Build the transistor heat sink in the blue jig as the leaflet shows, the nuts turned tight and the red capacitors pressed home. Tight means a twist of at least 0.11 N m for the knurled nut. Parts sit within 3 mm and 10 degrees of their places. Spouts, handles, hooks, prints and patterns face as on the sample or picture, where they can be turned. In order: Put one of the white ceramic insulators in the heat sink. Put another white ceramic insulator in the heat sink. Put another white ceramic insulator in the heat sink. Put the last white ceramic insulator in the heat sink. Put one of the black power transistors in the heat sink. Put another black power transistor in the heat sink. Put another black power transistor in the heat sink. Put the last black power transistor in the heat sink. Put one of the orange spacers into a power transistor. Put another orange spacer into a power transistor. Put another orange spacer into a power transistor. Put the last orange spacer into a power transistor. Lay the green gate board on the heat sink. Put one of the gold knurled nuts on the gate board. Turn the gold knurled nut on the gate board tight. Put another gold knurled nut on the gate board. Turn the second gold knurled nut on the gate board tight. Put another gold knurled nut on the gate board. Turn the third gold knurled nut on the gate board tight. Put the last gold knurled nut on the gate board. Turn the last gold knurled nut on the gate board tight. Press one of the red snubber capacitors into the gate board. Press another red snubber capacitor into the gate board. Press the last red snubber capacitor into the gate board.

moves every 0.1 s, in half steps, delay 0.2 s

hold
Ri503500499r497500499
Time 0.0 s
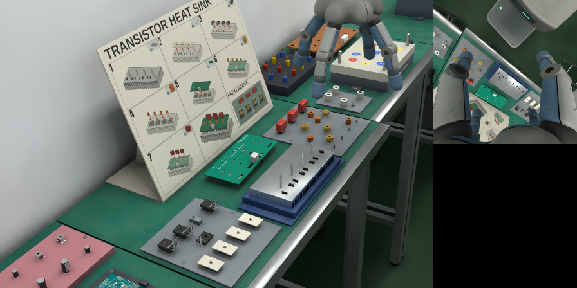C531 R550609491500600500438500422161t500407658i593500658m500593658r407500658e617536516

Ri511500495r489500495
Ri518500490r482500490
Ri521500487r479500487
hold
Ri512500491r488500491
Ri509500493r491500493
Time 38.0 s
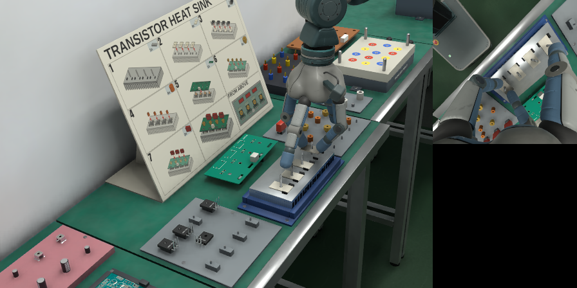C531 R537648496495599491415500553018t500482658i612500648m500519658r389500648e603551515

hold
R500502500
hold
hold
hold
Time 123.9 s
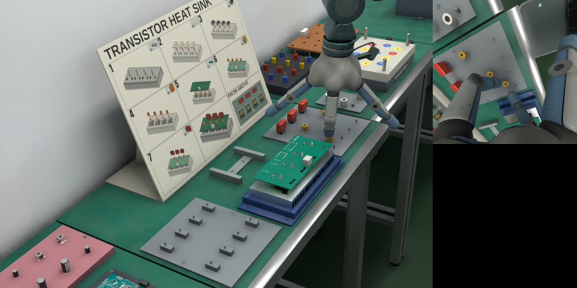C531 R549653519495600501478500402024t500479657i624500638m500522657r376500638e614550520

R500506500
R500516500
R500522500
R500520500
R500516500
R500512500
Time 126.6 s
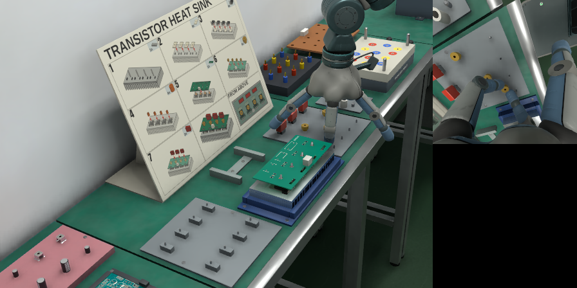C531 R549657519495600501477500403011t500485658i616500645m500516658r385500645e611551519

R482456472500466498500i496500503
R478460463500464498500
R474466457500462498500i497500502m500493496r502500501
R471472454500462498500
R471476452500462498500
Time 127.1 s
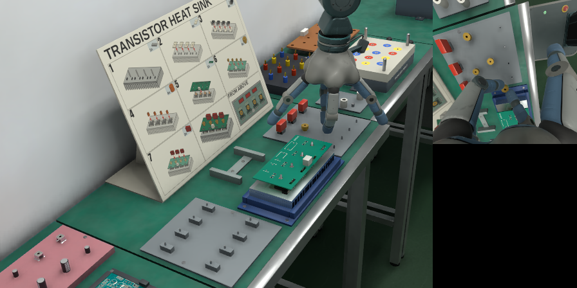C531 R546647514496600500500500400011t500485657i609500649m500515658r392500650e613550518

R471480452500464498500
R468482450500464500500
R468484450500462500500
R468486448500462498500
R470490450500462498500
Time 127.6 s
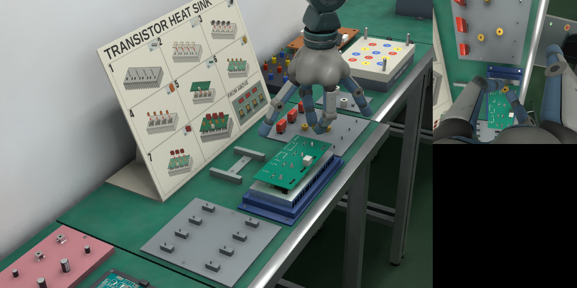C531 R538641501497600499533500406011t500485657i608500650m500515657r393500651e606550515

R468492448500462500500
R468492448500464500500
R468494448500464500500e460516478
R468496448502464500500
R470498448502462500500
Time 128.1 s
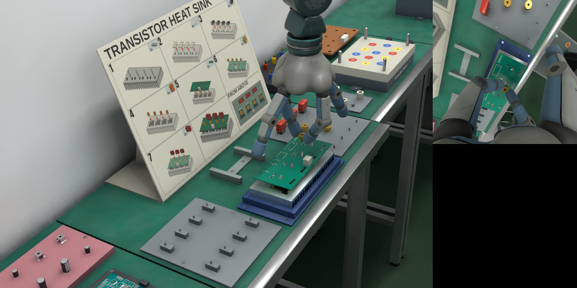C531 R530638487499600499564500423011t500485657i608500650m500515657r393500651e596551510

R468502446500462500500
R468508450500462500500
R473512453500466500500
R481518468500474500500
R489522483500484500500
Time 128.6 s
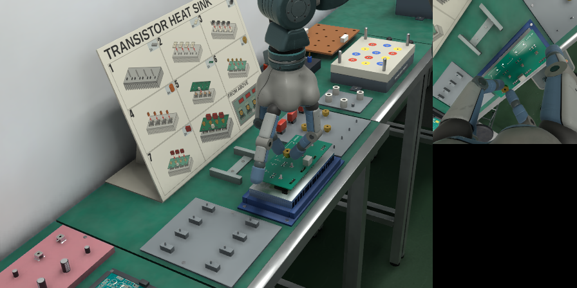C531 R522638474500600500586500449011t500485657i608500650m500515657r393500651e586555502

hold
hold
hold
hold
R500504500
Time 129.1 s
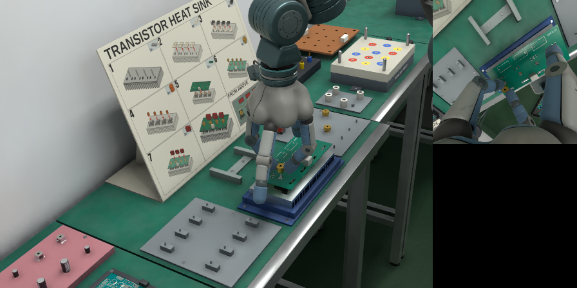C531 R519642469500600500592500461011t500485657i608500650m500515657r393500651e582557499

R500508500
R500510500i501500499m500494498r498500499
R500510500
R500510500i502500499r498500499
R500510500500508500500t500503499i502500499m500494497r498500499
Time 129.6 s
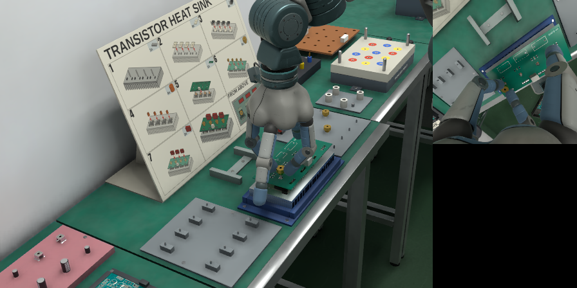C531 R519643469500600500592500460011t500485657i607500650m500515657r393500651e581557499

R500506500500546500500
R500502500500588500500i501500499r499500499
R500500500500610500500
R500500500500606500500
R500500500500568500500i501500500
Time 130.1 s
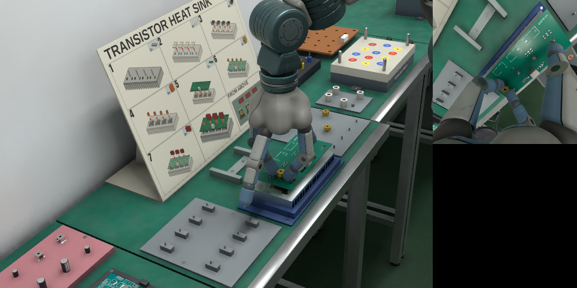C531 R519645469500600500575500434011t500485658i610500649m500515658r390500649e581557499

R500502500500526500500
hold
hold
R500500500t500503499m500496498r499500500
Rt500501500m500499500r499500500
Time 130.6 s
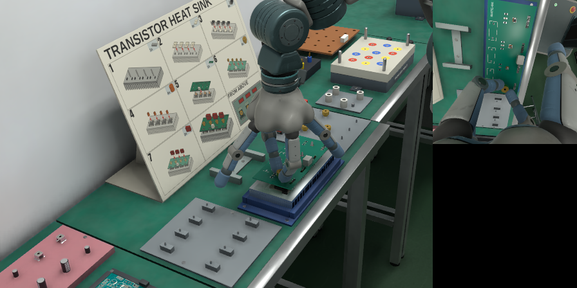C531 R519645469500600500533500406011t500485658i611500648m500515658r390500649e581557499

Rt500499500m500501500r501500500
Rt500498500m500502500r501500500
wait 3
R500496500i506500496r494500496
R500490500i509500493r491500494
R500488500i509500492r489500492
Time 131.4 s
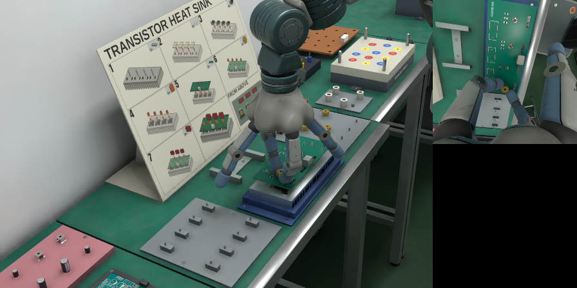C531 R519645469500600500533500406015t500483658i611500648m500517658r390500648e581557499

R502488502502494500500i507500494r492500494
R500492500502460500500i505500496r495500496
R500496500500422500500i503500497r497500497
R500500500500402500500
R500500502500400500500e500508502
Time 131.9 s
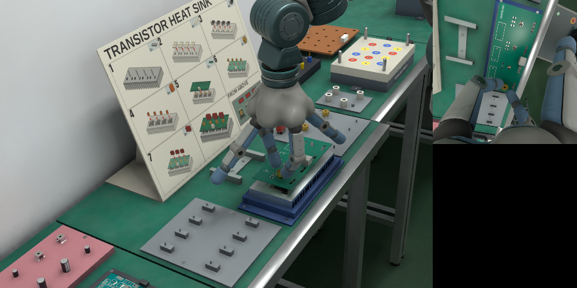C531 R520643469500600500544500410015t500483658i622500640m500517658r378500640e582556499

R500500500500398500500i501500499
R502500500500398500500
R500500500500398500500
R500500500500406500500
R500500502500440500500
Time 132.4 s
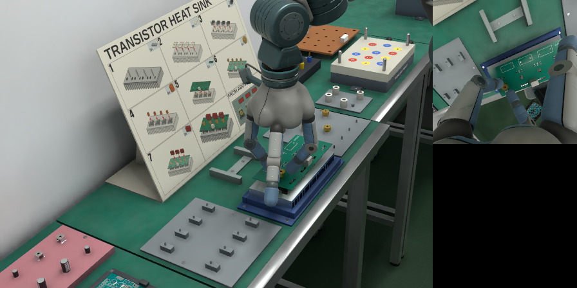C531 R520643469500600500599500488015t500483658i624500638m500517658r376500638e582557499

hold
hold
R500500500500500500500
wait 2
Rt500506500m500494500
R500500498
Rt500506499m500494499
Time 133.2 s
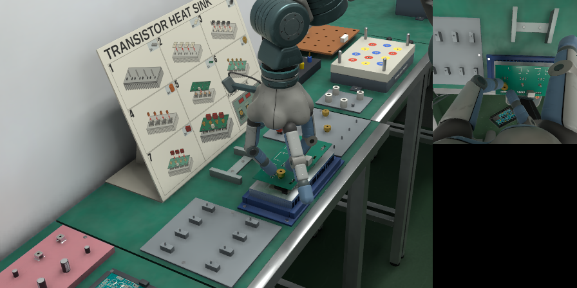C531 R519643470500600500597500524015t500483658i624500638m500517658r376500638e582557499

Rt500507499m500494499
Rm500495500
Rm500495500
Rm500496498
Rt500507497i498500502m500491495r502500502
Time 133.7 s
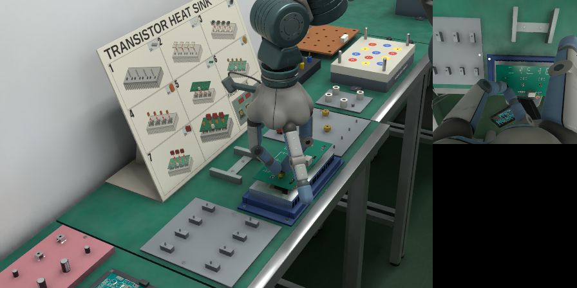C531 R519642469500600500597500524000t500492658i624500638m500509658r376500638e582557499

Rt500510495i494500505m500487492r506500505
Ri493500506m500487493r507500506
Ri493500506r507500506
Ri493500505r507500505
Ri493500505r507500505
Ri493500505r507500505
Ri493500505r507500505
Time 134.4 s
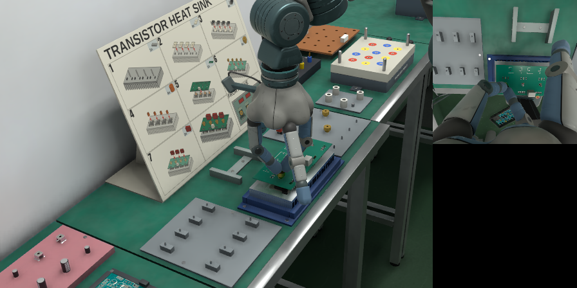C531 R519642469500600500597500524000t500493658i615500645m500508658r385500646e582557499

R500502502500508500500i493500505r507500505
R500502502500546500500i496500503r504500502
R500502500500590500500i499500500r500500499
R502502500500612500500i503500498r497500498
R502502500500616500500r497500498
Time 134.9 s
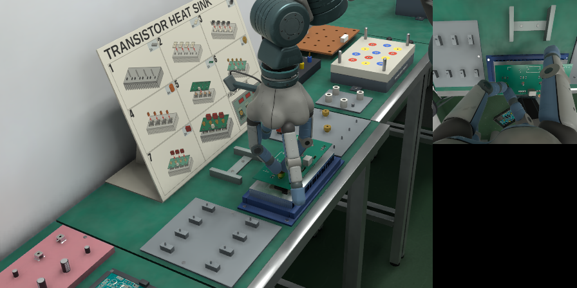C531 R519642469500600500599500511000t500493658i606500652m500508658r394500653e582557499

R502502500500616500500i503500498
R500502500500616500500e498508500
R500502500500616498500
R500502500500616500500
R500502500500616500500
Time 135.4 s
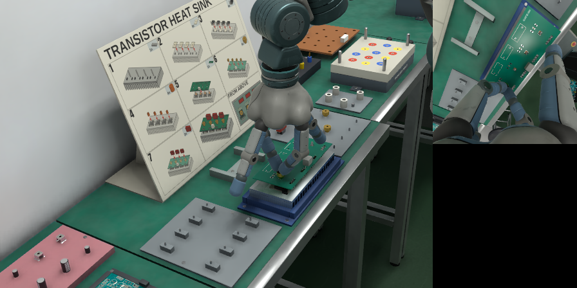C531 R519642469500600500561501420000t500493658i609500650m500508658r392500651e582557499

R500502500500616500500
R500502500500616500500
R500502500500616500500
R500502500500616500500
R500502500500616500500
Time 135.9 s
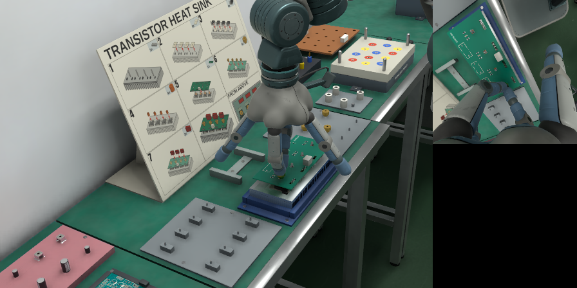C531 R519642469500600500461500408000t500493658i609500650m500508658r392500651e582556499

R500502500500616500500
R500502500500614500500
R498502500500614500500
R498502500500616500500e500504502
R498502500500616502500
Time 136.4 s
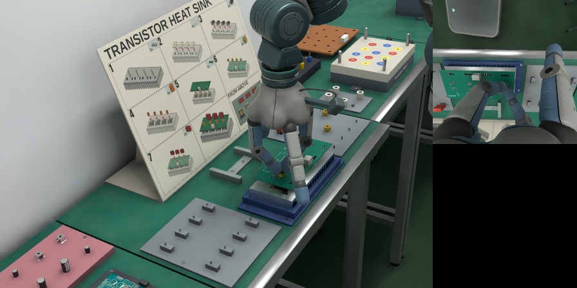C531 R520642469500600500401500488000t500493658i609500650m500508658r392500651e581556499

R498502500500616502500
R498502500500616500500
R498502500500616500500
R498502500500616502500
R500502500500616502500
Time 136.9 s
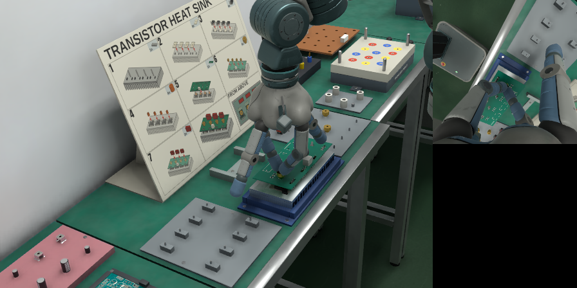C531 R520642469501600500439500580000t500493658i609500650m500508658r392500651e581556498

R500502502500616502500
R498502502500616500500
R500502502500616500500e498504502
R500502502500608500500r499500499
R500502502500570500500t500505496i504500497m500491494r495500497
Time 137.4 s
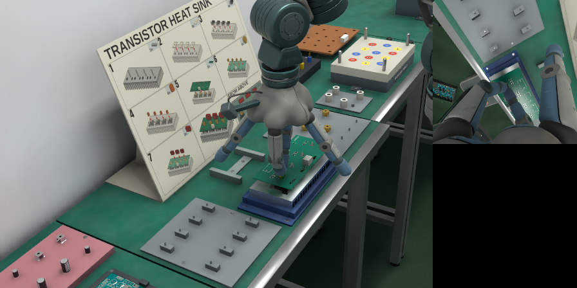C531 R519643469500600500539500592000t500493658i609500650m500508658r391500651e581555498

R500502500500528500500t500498499i506500496m500499498r493500495
R500500500t500494500i512500490m500505500r491500493
Rt500494500
Ri509500492r494500495
Rt500498500r494500495
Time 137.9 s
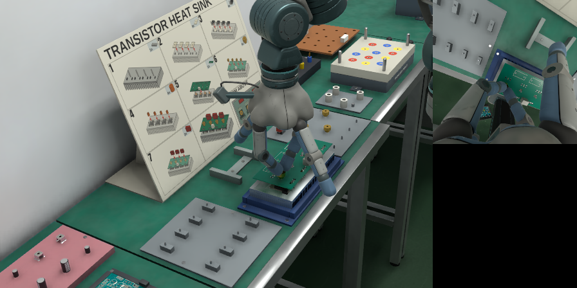C531 R520643469500600500580500560000t500491657i615500646m500509657r385500646e581555498

Rm500501500r494500495
hold
hold
R500500500500454500500
R500500500500408500500
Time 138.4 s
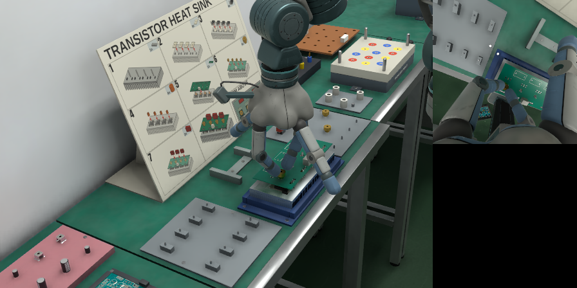C531 R519643469500600500580500561008t500486657i624500639m500513658r377500639e581555498

R500500500500386500500
R500500502500384500500
R500500502500384500500
R500500500500384500500
R500500500500384500500
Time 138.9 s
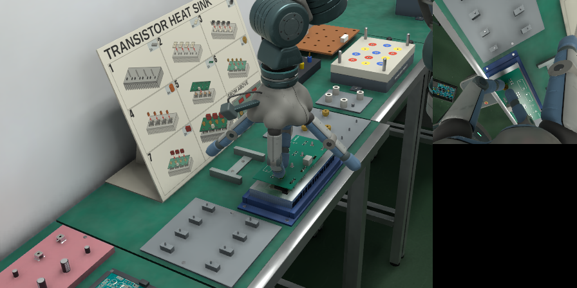C531 R519643469500600500518500598008t500486657i624500638m500513657r376500638e581555498

R500500500500384500500
R500500500500386500500
R500500500500386500500e500506502
R500500500500384500500
R500500502500384500500
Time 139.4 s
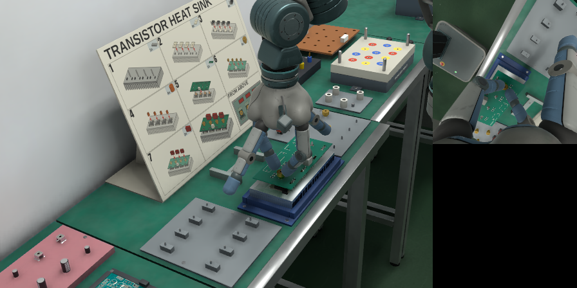C531 R519643469500600500424500565008t500486657i624500638m500513657r376500638e582555499

R500500500500384500500
R500500500500386500500
R500500500500386500500
R500500500502384500500
R500500500502384500500
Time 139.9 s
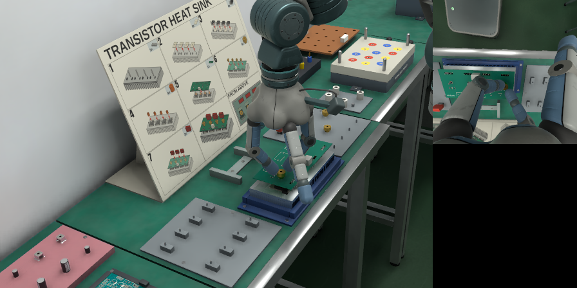C531 R519643469500600500406500466008t500486657i624500638m500513657r376500638e582556499

R500500500500384500500
R500500500500386500500
R500500500500386500500e500508502
R502500500500384500500
R502500500500384500500
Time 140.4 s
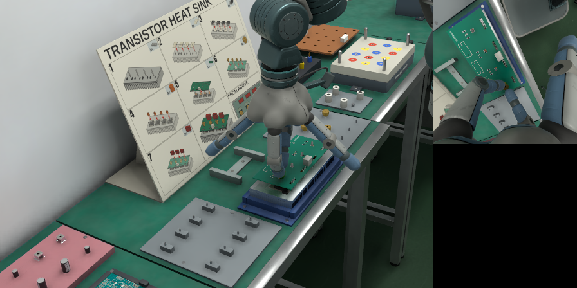C531 R519643470500600500482500402008t500486657i624500638m500513657r376500638e582556499

R500500500500384500500
R500500500500384500500
R500500502500386500500
R500500500500386500500t500504500m500495500
R500500500500384500500
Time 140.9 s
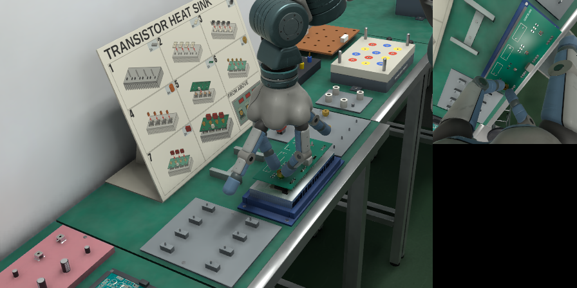C531 R519643469500600500576500435008t500486657i624500638m500513657r376500638e582557499

R500500500500392500500t500505500m500495500
R500500500500432500500t500505500m500495500
R500502500500474500500t500501500m500497499
Rt500505498i499500501m500492496r502500501
Rt500508496i495500504m500486493r505500505
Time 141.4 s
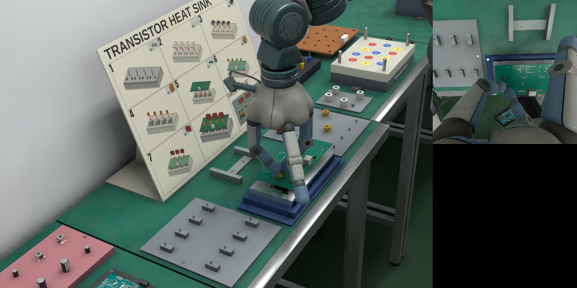C531 R520643469501600500598499521000t500491658i624500638m500509658r376500638e581557499

Rt500509495i493500506m500486492r507500506
R500502500500526502500i493500506r507500505
R500502500500570502500i493500505r507500505
R498502500500604500500i493500505r507500505e500506502
R498502500500616500500i493500505r507500505
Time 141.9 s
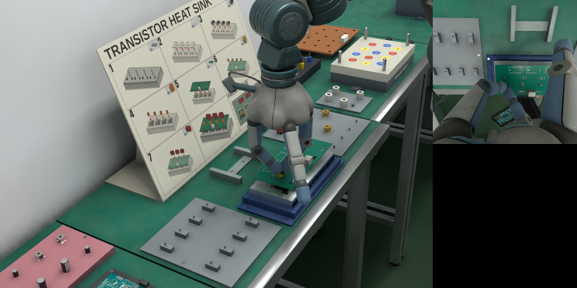C531 R520643469500600500598500517000t500492658i618500644m500507658r383500644e582557499

R498502500500618500500i493500505r507500505
R500502500500618500500i493500505r507500504
R500502500500618500500i494500503r507500504
R498502500500618500500i498500501r507500504
R498502500500616500500i499500500r507500504
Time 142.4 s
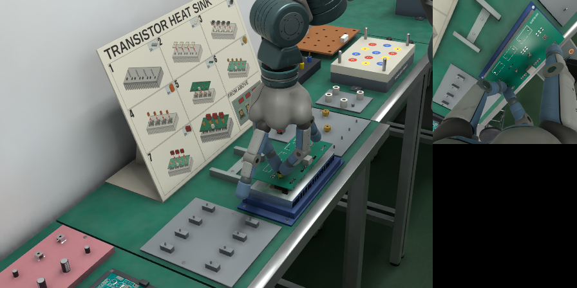C531 R520643469500600500569500427000t500492657i607500651m500507658r393500651e582557499

R498502500502616500500i496500502
R498502500502616500500
R500502500500616500500i495500502
R500502502500616500500r501500500e503502504
R500502502500616500500i497500501
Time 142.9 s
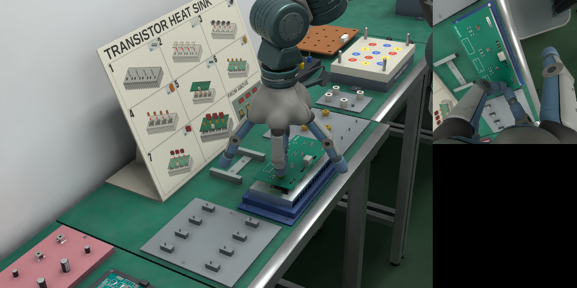C531 R520643469500600500481500402000t500492657i603500653m500507658r401500655e581556499

R500502502500616500500i498500501r501500500
R500502500500616500500
R500502500500616500500
R500502500500616500500
R500502500500616500500
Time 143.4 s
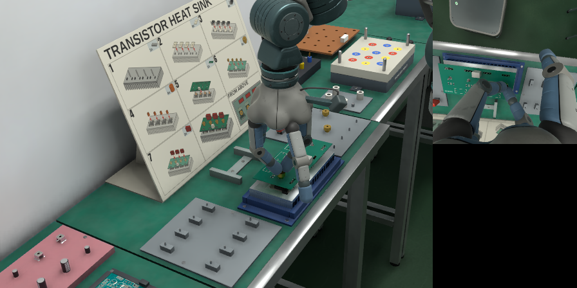C531 R519643469500600500405500467000t500492657i598500655m500507658r403500656e582556499

R500502500500616500500e500506502
R500502500500616500500
R500502502500614500500
R500502500500614500500
R500502500500616500500
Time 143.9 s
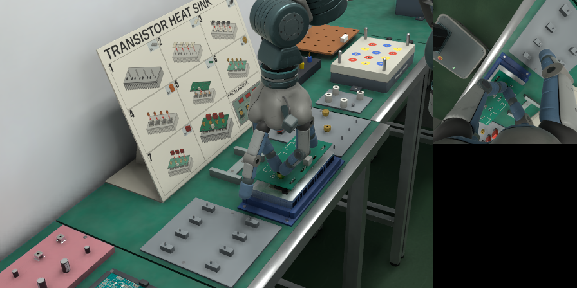C531 R519643469500600500432500573000t500492657i597500656m500507658r403500656e582556499

R500502500500616500500
R500502500500616500500
R500502500500616500500
R500502500500616500500
R500502500500590500500t500507496i502500499m500488493r497500499
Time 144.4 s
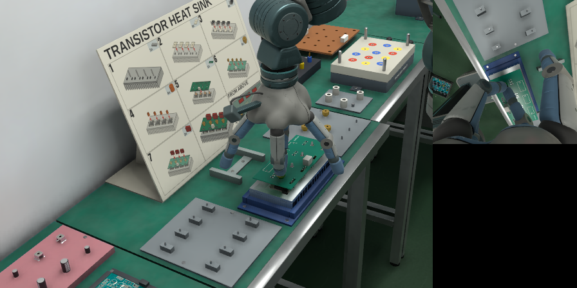C531 R519643470500600500529500596000t500492657i597500656m500507658r403500656e581555498

R500502500500546502500t500502498i513500493m500495496r488500493
Rt500496500i519500489m500503499r481500489
R500500498500500500500t500494500i521500485m500506500
Rr486500490
Ri508500493m500504501r491500492
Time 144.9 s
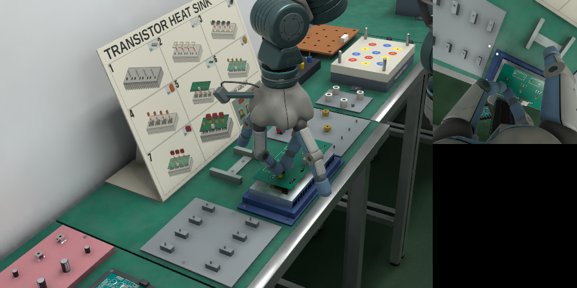C531 R519643470500600500580500560000t500491657i608500650m500508657r393500651e582554498

Ri505500496
Rr496500496
hold
hold
R500500502500454500500
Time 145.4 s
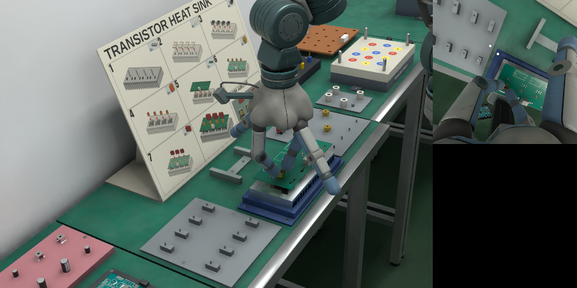C531 R519643469500600500580500561008t500486657i623500639m500513657r377500639e581555498

R500500502500408500500
R500500500500386500500e501508504
R500500500500384500500
R500500500500384500500
R500500500500384500500
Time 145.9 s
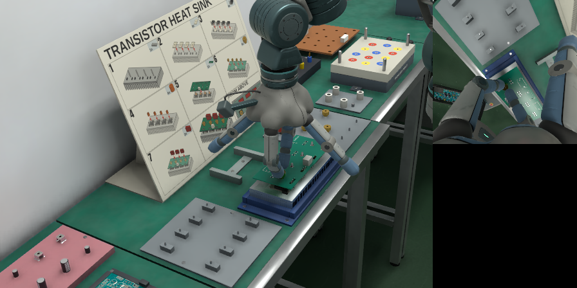C531 R519643469500600500528500596008t500486657i624500638m500513657r376500639e581555498

R500500500500384500500
R500500500500386500500
R500500500500386500500
R500500500500384500500
R500500500500384498500
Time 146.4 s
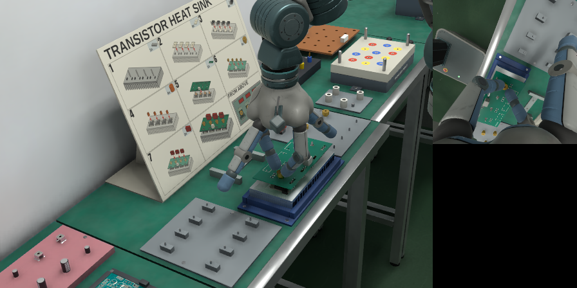C531 R519643469500600500431500573008t500486657i624500638m500513657r376500639e582556499

R500500500500384498500
R500500500500386500500
R500500500500386500500
R500500500500384500500e500508502
R500500500500384500500
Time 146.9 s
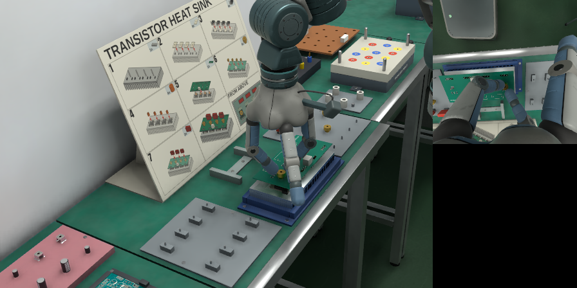C531 R519643470500600500403500477008t500486657i624500638m500513657r376500639e581556499

R502500502500386500500
R500500500500386500500
R500500500500384500500
R500500500500384500500
R500500500500384500500
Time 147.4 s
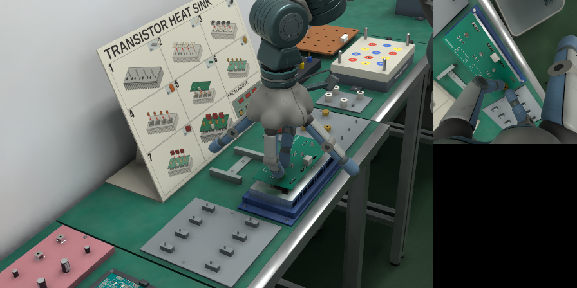C531 R519643470500600500471500404008t500486657i624500638m500513657r376500639e582557499

R500500500500386500500
R500500500500386500500
R502500500500384500500
R500500500500384500500
R500500500500384500500t500504500m500495500
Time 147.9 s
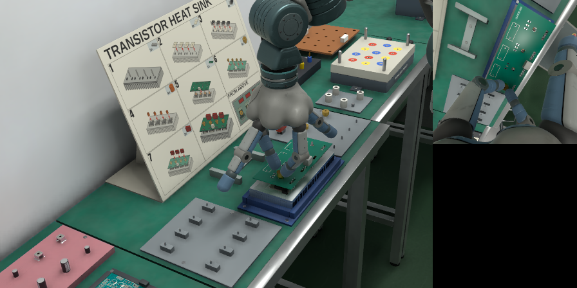C531 R519643470500600500569500427008t500486657i624500638m500513657r376500639e581557499

R500500500500386500500e502508502
R500500500500394500500t500505500m500495500
R500500502500432500500t500505500m500495499
R498502500500472500500t500503500m500498499
R500502500t500503498i499500500m500494497
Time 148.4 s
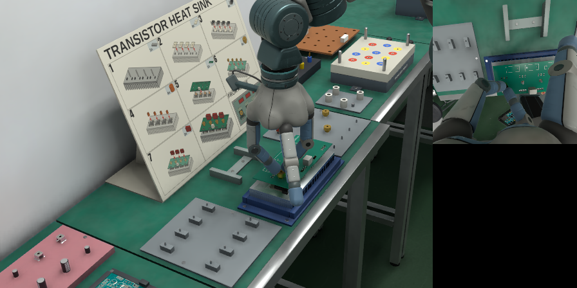C531 R520643470501600500598499517000t500491657i624500638m500509658r376500639e582558499

Rt500506496i497500503m500488494r503500503
Rt500508495i493500506m500485492r507500506
R500502500500528500500t500508496m500486493r507500506
R500502500500572502500i493500505r507500506
R500502500500604502500i493500505r507500505
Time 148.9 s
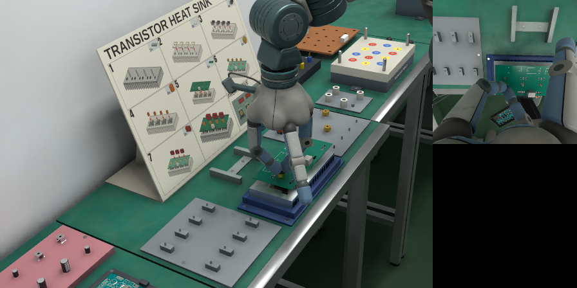C531 R520643470501600500598499521000t500492657i620500642m500507657r380500642e582557499

R498502500500616500500i493500505r507500505
R498502500500618500500i493500505r506500504
R498502500500618500500i493500505r507500505
R498502500500616500500i493500504r507500504
R498502502500616500500i494500504r504500502
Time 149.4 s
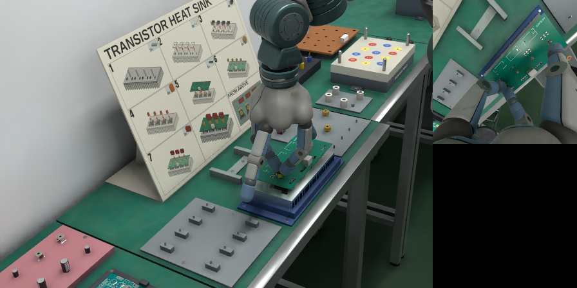C531 R520643469500600500582500442000t500492657i610500649m500507658r389500649e582557499

R498502502500618500500i495500503r501500500e500502502
R498502502502618500500i496500502r503500501
R500502502502618500500i499500500r505500503
R500502500500618500500i499500500r506500503
R500502502500616500500i498500501r505500502
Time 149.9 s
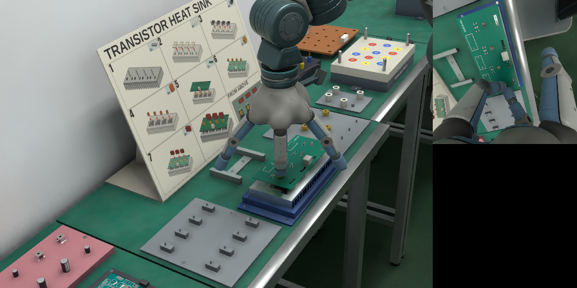C531 R519643469500600500481500402000t500492657i601500654m500507658r397500653e581557499

R500502502500616500500i497500501r502500501
R500502502502616500500i497500501r502500501e500504500
R500502502500616500500
R500502502500616500500i499500501
R500502502500616500500
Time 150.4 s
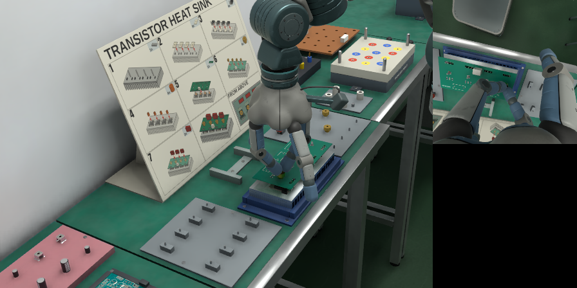C531 R519643469500600500405500468000t500492657i598500655m500507658r402500656e582556499

R502502500500616500500
R502502500500616500500
R502502500500616498500
R502502500500616498500
R502502500500616500500i500500499
